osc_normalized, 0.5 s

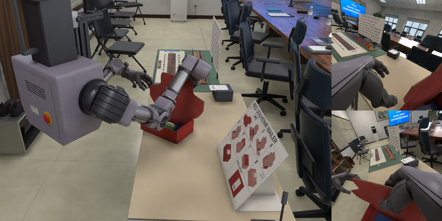R 659 -19 1029, -24 68 -70, 97 20 -13, 24, tips 15 26 124, 22 65 126, 5 64 125, -12 65 122, -33 69 110. L 663 218 946, 6 -76 -64, -100 -8 0, 59, tips 15 -10 125, 24 -84 125, 5 -84 125, -14 -84 122, -36 -85 109. Base. Camera -505 -918 1664, 67 57 -47, 65 -76 1

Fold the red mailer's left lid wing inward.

[-0.020, -0.001, 0.002, -0.004, -0.013, 0.000, 0.87, 0.001, 0.044, 0.001, -0.005, -0.060, 0.001, 0.000, -0.049, 0.001, 0.004, -0.049, 0.000, 0.010, -0.059, 0.000, 0.169, -0.089, 0.010, 0.000, 0.000, 0.000, -0.24, 0.000, 0.000, 0.000, 0.000, 0.000, 0.000, 0.000, 0.000, 0.000, 0.000, 0.000, 0.000, 0.000, 0.000, 0.000, 0.000, 0.000, 0.000]
